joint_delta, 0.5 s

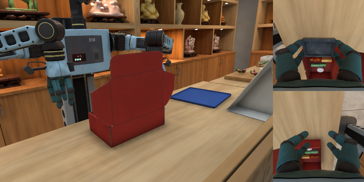R joints 83 58 -73 114 -89 102 55, 433 -225 151, 0 0 -100, -100 0 0, 50, tips 18 -33 131, 19 33 131, -19 33 131, -19 -33 131. L joints 81 40 -76 100 -96 99 59, 481 154 114, -1 0 -100, 100 2 -1, 79, tips 18 49 131, 19 -47 131, -19 -47 131, -19 49 131. Torso joints 613. Base. Camera 1047 -365 342, -77 57 -28, 60 80 -4

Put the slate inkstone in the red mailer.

R500500500500501500501501i500500500m500500500r500500500 L476332458376447452545485t500484500i500526498m500525498r500475499 B500500500
